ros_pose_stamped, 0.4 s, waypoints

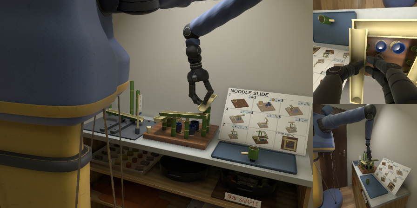R 659 -418 1013, 6 -23 -97, 19 96 -22, 0, tips 0 -13 176, 15 10 177, -15 10 178. Base. Camera -751 -500 1341, 94 22 -24, 23 -97 3
pose: {position: {x: 0.6588, y: -0.4184, z: 1.0134}, orientation: {x: 0.091, y: 0.988, z: -0.115, w: 0.041}}
gripper: {position: 0.0001}
thumb: {thumb_x: 0.0000, thumb_y: -0.0128, thumb_z: 0.1757}
index: {index_x: 0.0152, index_y: 0.0098, index_z: 0.1774}
middle: {middle_x: -0.0152, middle_y: 0.0099, middle_z: 0.1778}
base: {forward: 0.0000, left: 0.0000, turn_left: 0.000}

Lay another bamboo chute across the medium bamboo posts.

pose: {position: {x: 0.6588, y: -0.4186, z: 1.0130}, orientation: {x: 0.091, y: 0.988, z: -0.115, w: 0.041}}
gripper: {position: 0.0100}
thumb: {thumb_x: 0.0000, thumb_y: -0.0182, thumb_z: 0.1759}
index: {index_x: 0.0152, index_y: 0.0160, index_z: 0.1776}
middle: {middle_x: -0.0152, middle_y: 0.0160, middle_z: 0.1780}
